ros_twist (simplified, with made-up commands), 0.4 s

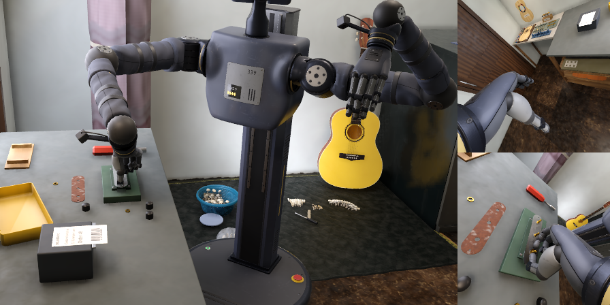R 502 -175 37, 0 1 -100, -85 -52 0, 6, tips 18 32 106, 18 62 108, 7 44 74, -10 41 66, -21 39 59. L 374 411 346, 0 0 -100, -100 0 0, 96, tips 15 12 123, 21 -106 124, 4 -106 125, -13 -107 122, -28 -104 102. Camera 1607 669 740, -83 -39 -40, -45 89 6

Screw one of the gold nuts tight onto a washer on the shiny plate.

right_twist: {linear: {x: 0.001, y: -0.001, z: 0.002}, angular: {x: 0.00, y: 0.00, z: 0.00}}
right_gripper: {position: 0.005}
right_thumb: {thumb_x: 0.000, thumb_y: 0.006, thumb_z: 0.000}
right_index: {index_x: 0.000, index_y: -0.006, index_z: 0.000}
right_middle: {middle_x: 0.000, middle_y: 0.000, middle_z: 0.000}
right_ring: {ring_x: 0.000, ring_y: 0.000, ring_z: 0.000}
right_little: {little_x: 0.000, little_y: 0.000, little_z: 0.000}
left_twist: {linear: {x: 0.000, y: 0.000, z: 0.000}, angular: {x: 0.00, y: 0.00, z: 0.00}}
left_gripper: {position: 0.096}
left_thumb: {thumb_x: 0.000, thumb_y: 0.000, thumb_z: 0.000}
left_index: {index_x: 0.000, index_y: 0.000, index_z: 0.000}
left_middle: {middle_x: 0.000, middle_y: 0.000, middle_z: 0.000}
left_ring: {ring_x: 0.000, ring_y: 0.000, ring_z: 0.000}
left_little: {little_x: 0.000, little_y: 0.000, little_z: 0.000}
